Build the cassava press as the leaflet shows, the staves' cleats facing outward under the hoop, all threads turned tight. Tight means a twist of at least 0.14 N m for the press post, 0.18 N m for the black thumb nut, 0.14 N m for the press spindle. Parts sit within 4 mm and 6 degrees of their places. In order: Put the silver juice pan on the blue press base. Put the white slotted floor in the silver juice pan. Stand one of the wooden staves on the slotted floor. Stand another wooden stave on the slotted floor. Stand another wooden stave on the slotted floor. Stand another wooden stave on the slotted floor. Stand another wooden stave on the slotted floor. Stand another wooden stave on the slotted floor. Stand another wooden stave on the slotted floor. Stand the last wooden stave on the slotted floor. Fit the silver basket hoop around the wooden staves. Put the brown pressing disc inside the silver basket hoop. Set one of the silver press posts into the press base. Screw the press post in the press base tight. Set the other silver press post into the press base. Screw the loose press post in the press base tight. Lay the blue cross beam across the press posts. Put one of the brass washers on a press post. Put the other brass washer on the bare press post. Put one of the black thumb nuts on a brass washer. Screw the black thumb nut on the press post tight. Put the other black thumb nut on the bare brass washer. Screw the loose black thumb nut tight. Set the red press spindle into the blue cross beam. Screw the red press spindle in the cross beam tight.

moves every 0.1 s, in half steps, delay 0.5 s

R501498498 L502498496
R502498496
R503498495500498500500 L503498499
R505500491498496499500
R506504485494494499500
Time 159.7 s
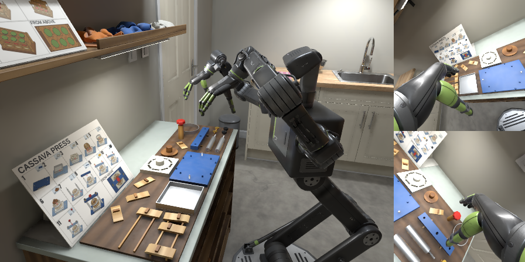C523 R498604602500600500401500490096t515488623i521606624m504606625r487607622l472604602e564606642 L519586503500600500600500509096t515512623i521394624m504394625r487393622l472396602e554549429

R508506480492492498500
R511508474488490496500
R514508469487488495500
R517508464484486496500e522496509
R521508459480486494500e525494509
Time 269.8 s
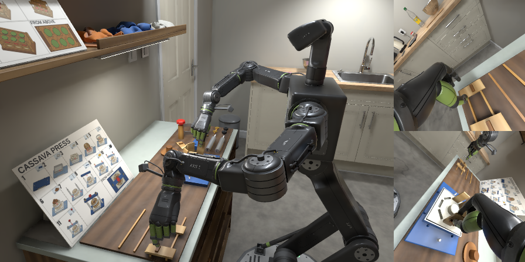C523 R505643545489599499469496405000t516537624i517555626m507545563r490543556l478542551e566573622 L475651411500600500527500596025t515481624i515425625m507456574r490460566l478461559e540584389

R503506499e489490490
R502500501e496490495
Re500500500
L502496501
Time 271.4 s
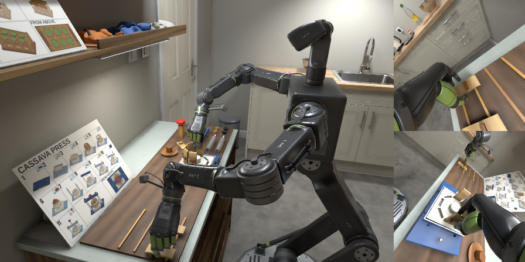C523 R503645545499600499469498405008t516530624i516562626m507545565r490541558l478540552e562575619 L475663412500600500527500596024t515481624i515426625m507456574r490460566l478461559e538588391

R502484501m500500502 Lt500497499i501504499m500500499
Lt500492498i501508498m500500497r500500498l501500498
Rm500500502l500500501 Lt501489498i501511498r500500497
Li501510498m500500497l501499497
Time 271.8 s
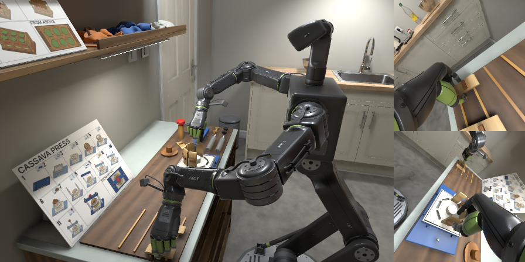C523 R503638545499600499469498405013t515527624i515567626m506544571r490541564l478539557e563573619 L475664412500600500527500596019t515477624i515430625m507456574r490460566l478461559e538589391

Lt501489498i501510498m500500497r500500497
Lm500500497r500500497l500500498
Lm500500497r500500497l500500498
R504492500498498499500 L502492501m500500497r500500497l500500498
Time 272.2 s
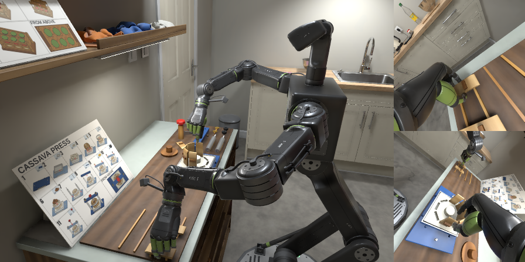C523 R503635545499600499469499405013t515527624i515567626m506544573r490541566l479539559e563571619 L475664412500600500527500596017t515476624i515431625m507456572r490460565l479461558e538589391

R506470497496494500500 L504476502
R506448492490488502500e504492502 L506462510504502502500m500500497r500499497l500499498
R510426489487482502500e504490502 L512454533510508507500
R512412486486480501500e499488497 L519454558516516513500
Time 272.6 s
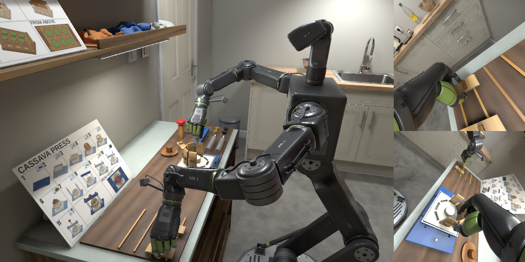C523 R503635545499600499469499405013t515527624i515567626m506544574r490541566l478539560e563571619 L475664412500600500527500596017t515476624i515431625m507456568r490460561l479460555e538589391

R512410486484478501500e497492496 L526460579521522516500m500499498r500499499l500499498
R510410485484476501500e491494491 L531466591525526518500
R508408484483478502500e491492491 L528466596527526521500
R508420484484480501500e487488486 L528468594527526521500r499499499
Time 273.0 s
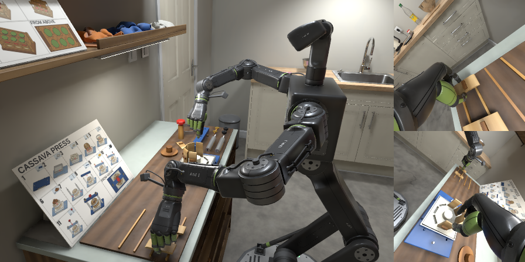C523 R503628544499600494475494403013t515527624i515567626m506544574r490541566l478539560e564570620 L475659413499600502528499596017t515476624i515431625m507456565r490460558l479459553e539587390

R508446484487482500500e487494486 L530468597527528521500
R507478486491488500500e490508493 L530468597527528521500
R506506489e491514495 L528468596528526519500
R504518493e495510497 L528468596528526519500
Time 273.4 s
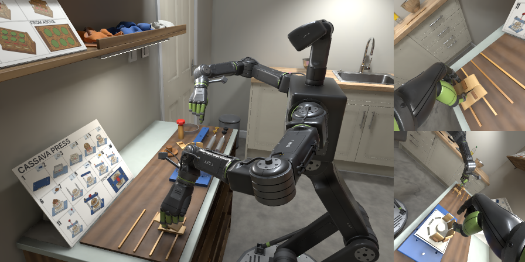C523 R505608540499598482491482402013t515527624i515567626m506544574r490541566l478539560e564568619 L480651431488598519544488589017t515476624i515431625m507455563r490459557l478458551e544585387

R504520497500500500500 L529472595528528519500
R503510499 L528470596527528521500
L528468596527528521500
R502500501 L527470595527528521500e478510516
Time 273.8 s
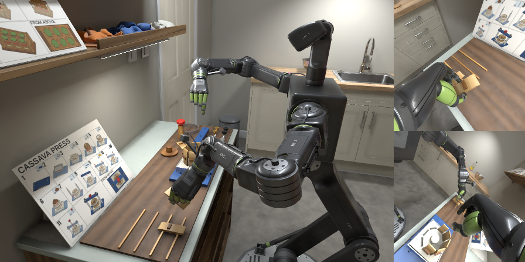C523 R506599536501597474502474403013t515527624i515567626m506544574r490541566l478539560e561567617 L486644452479589541563480575017t515476624i515431625m507455563r490458556l478458551e547584385

L527470595527526521500
L526470597527526521500
L527472595528526519500
L527470595527528521500
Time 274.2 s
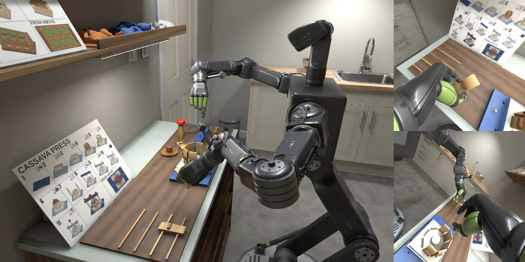C523 R506603535502597474502474404013t515527624i515567626m506544574r490541566l478539560e561569617 L491638474478575562580478556017t515476624i515431625m507455563r490458556l478458551e546586386

L526470597527528521500e463534540
L526472597527526521500e467550546
L526472597527526521500e478574550
L524474587525524518500e493584548
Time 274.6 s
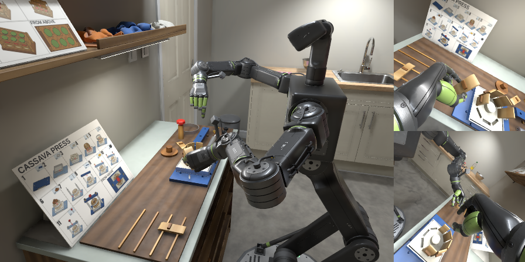C523 R506603535502597474502474404013t515527624i515567626m506544574r490541566l478539560e561569617 L497630498483555581593482532017t515476624i515431625m507455563r490458556l478458551e538591392

L517480563518518514500e499564536
L510486537511510508500e501538523
L507492517507504504500e502522513
L504496509504502502500e503516506
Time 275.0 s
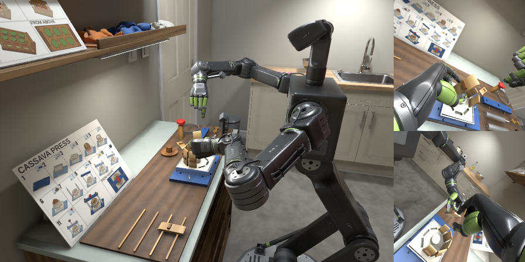C523 R506603535502597474502474403013t515527624i515567626m506544574r490541566l478539560e561569617 L502624516492538592599492512017t515476624i515431625m507455563r490458556l478458551e533598399

Le505514503
L502498501502500501500
L502498501
hold
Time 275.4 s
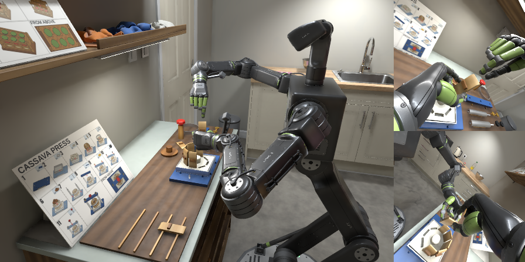C523 R506603535502596474502474404013t515527624i515567626m506544574r490541566l478539560e561569617 L505620529500527596600499500017t515476624i515431625m507455563r490458556l478458551e531612407

hold
hold
hold
hold
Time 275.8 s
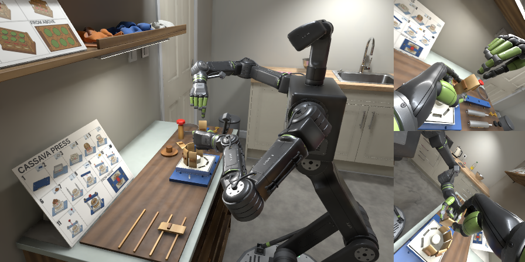C523 R506603535502596474502474404013t515527624i515567626m506544574r490541566l478539560e561569617 L506620529500525597600500500017t515476624i515431625m507455563r490458556l478458551e533615408

L501498498
Lt502490498r500499500
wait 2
R502518496500502500500t500501500i500497499
R499536493t501506499i501492498m500500499r500500499l501500499
R500544491t500503500i500497500m500500501r500499500l501500500
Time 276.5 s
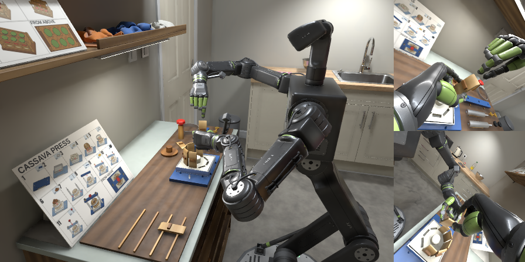C523 R506603535502596474502474404013t515527624i515567626m506544574r490541566l478539560e561569617 L505620529500525597600500500017t515476624i515431625m507455563r490458556l478458551e533615408

R501540489t500503499i500497499m500499500l500500499
R502526492t500502501i500498501m500500501r500500501l500500501
R505512496i500496500
R503502499t500503501
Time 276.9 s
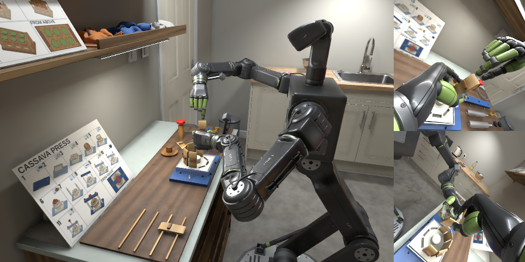C523 R506606535501597474501474403012t515528624i515565625m506544574r490541566l478539560e561570617 L505620529500525597600500500017t516476624i515431625m507455563r490457556l478458551e533615408

Rt500505500i501495500
Rt500506499l500500499
R503498499t500506499i501496500
Rt500502499i500498499
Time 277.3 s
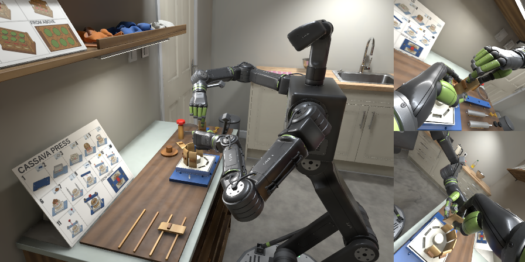C523 R506613533501596474501474404005t515532624i516561625m506544574r490540566l479539560e560574616 L505620529500525597600500500017t516476624i515431625m507455563r490457556l478458551e533615408

Rt500505498i501494497m500500499r500500499
Rt501509497i502489496m500500497r500500497l501500497
Rt501511496i502489496
Rm500500497r500500497 Lt500492498i501508498
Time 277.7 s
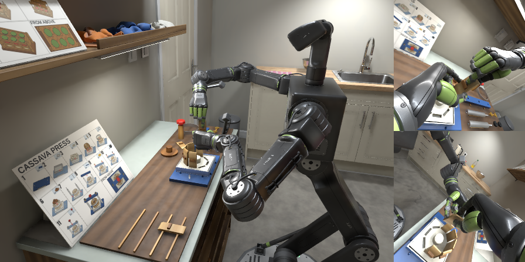C523 R506613533501596474501474404000t515536625i516557626m506544574r490540566l479539560e560574616 L505620529500525597600500500017t516476624i515431625m507455563r490457556l478458551e533615408

Rm500500497r500500497l501501497 Lt500497500i500503500
Rm500500497 L503498499499500502500t500501500i500499500
Rm500500497r500500497 Lt500503500i500497500
Rm500500497r500500497l500500498 L503498495t500504500i500496500
